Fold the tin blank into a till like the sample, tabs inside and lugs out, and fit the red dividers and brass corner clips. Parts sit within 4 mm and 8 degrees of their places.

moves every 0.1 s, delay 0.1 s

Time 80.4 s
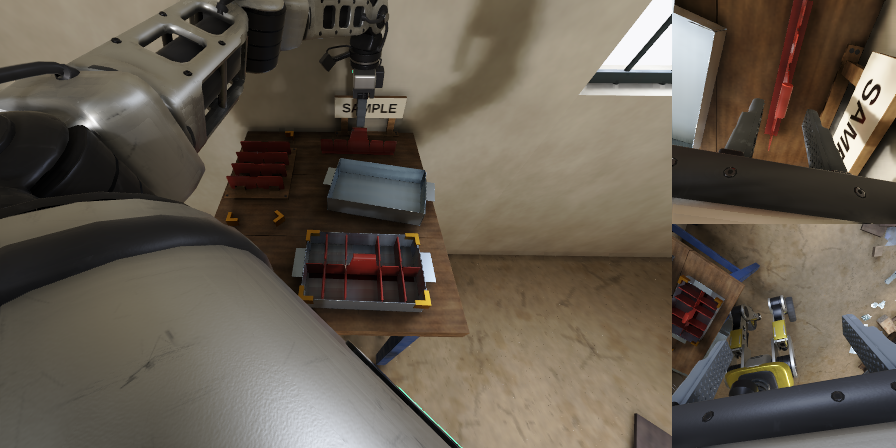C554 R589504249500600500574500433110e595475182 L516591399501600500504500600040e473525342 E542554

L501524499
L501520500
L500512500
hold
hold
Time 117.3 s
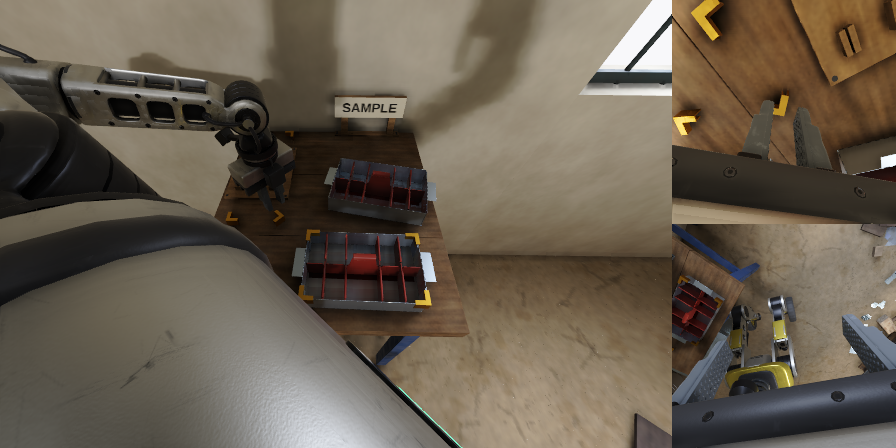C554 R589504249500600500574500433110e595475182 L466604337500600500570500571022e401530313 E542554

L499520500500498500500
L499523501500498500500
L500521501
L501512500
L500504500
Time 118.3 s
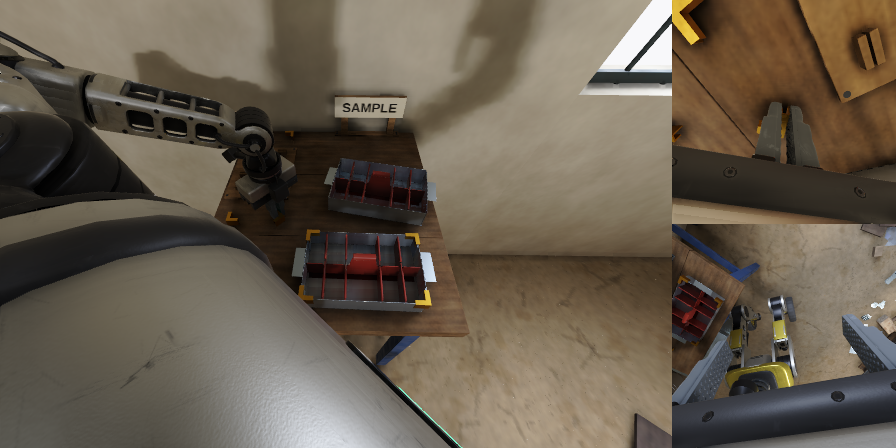C554 R589504249500600500574500433110e595475182 L466614337500600500569500573007e404530316 E542554

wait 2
L500487500
L502473500500501499500
L510462500500505500500
L521461500500512500500
L538473501500521500500
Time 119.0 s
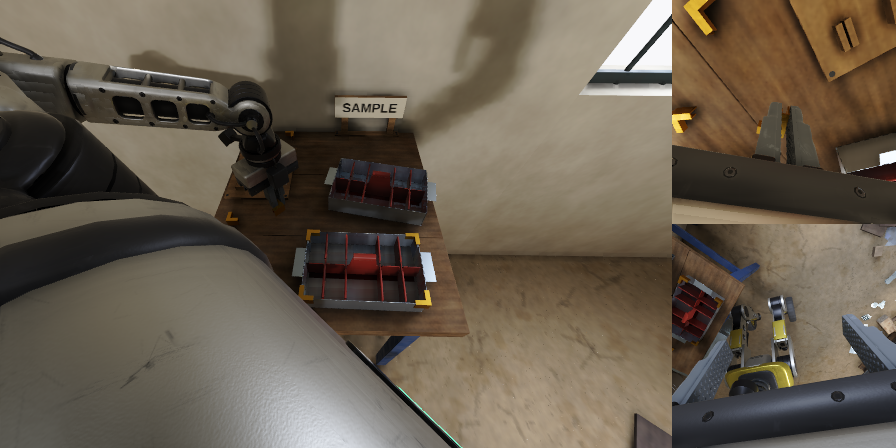C554 R589504249500600500574500433110e595475182 L471600338501600500574499567007e403529316 E542554

L552488501500528500500
L559496501500531501500e554488544
L560498500500532500500e559486539
L560498500500532499500
L559499501500531499500
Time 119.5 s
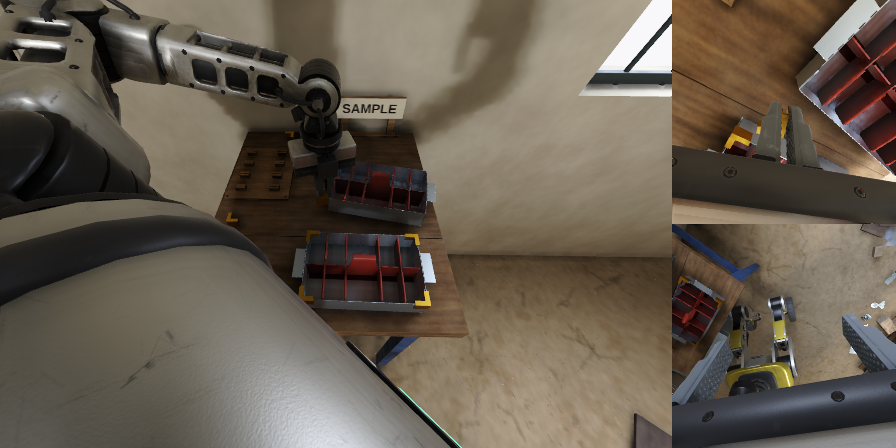C554 R589504249500600500574500433110e595475182 L497597338500600500597500523007e424525333 E542554

L560499500500528499500
L560498500500524500500
L560498500500517500500
L559498501500510499500
L555498501
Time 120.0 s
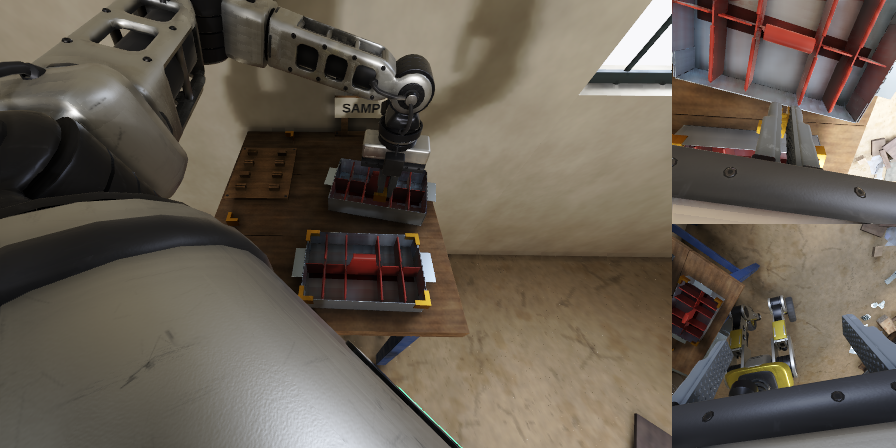C554 R589504249500600500574500433110e595475182 L529596338499600499598501481007e457522342 E542554

L550498500
L540499500e537500494
L528499501e528498494
L514500501e512500497
Le504501499
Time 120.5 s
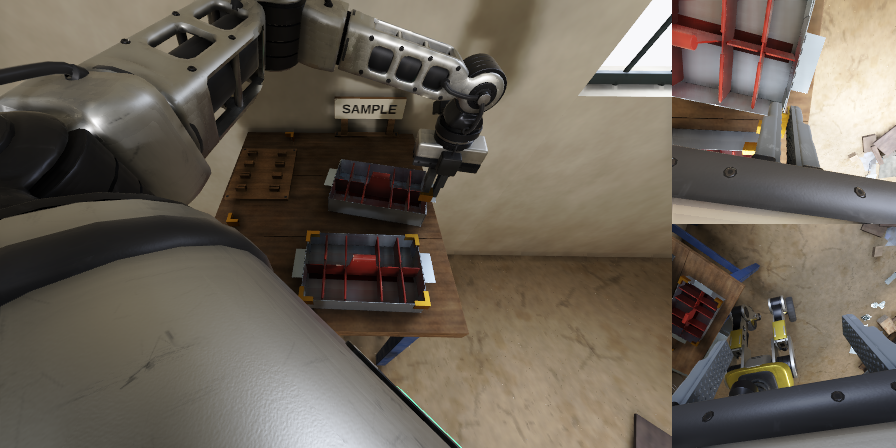C554 R589504249500600500574500433110e595475182 L551596338500600499598500479007e480524340 E542554

hold
hold
L499508495
L499517489
L499520490
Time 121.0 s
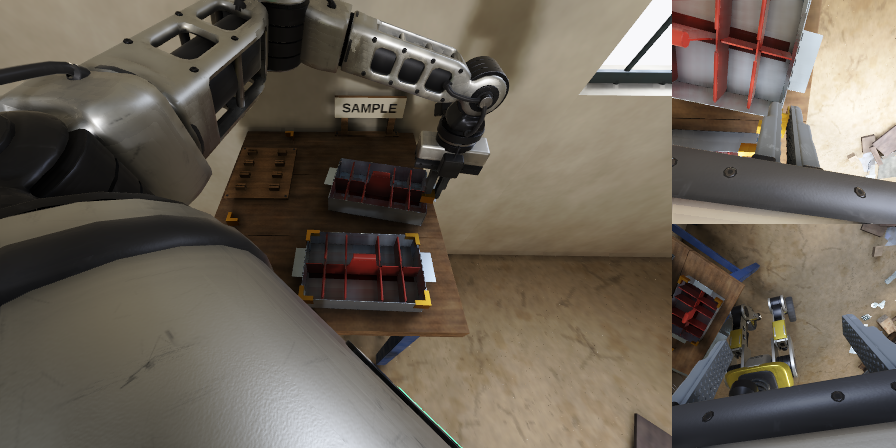C554 R589504249500600500574500433110e595475182 L550598337500600499598500479007e481523340 E542554

L499517496
L498510500
L497505503
L498504503
L499507501
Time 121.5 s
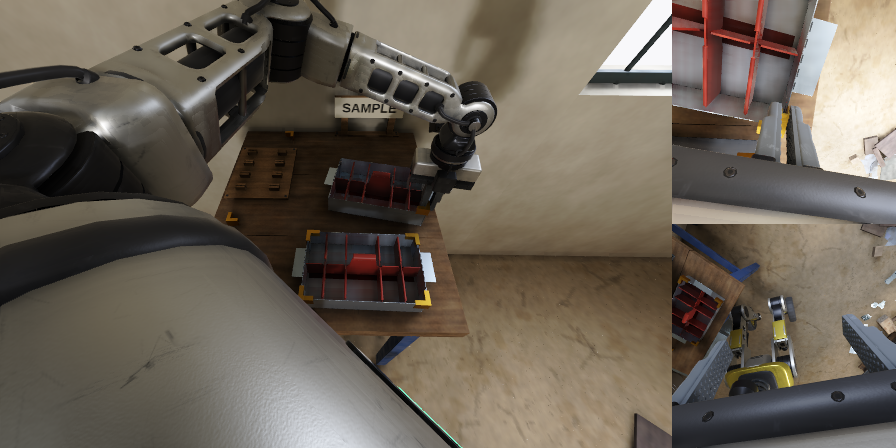C554 R589504249500600500574500433110e595475182 L550604335501600499598499479007e481527340 E542554

L500508500
L501508499
L501505499
hold
L500501500
hold
L500501500500500500511
